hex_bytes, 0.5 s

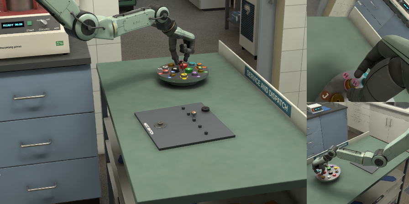R 99 690 2055, 4 100 3, 79 -6 61, 13, tips 20 33 148, 21 78 150, 8 52 80, -13 49 72. Base. Camera 1640, -1 39 92, 100 3 0

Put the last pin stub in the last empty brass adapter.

6E575561C800800800E387FF81280080080080080180582B8017FD82C800800800
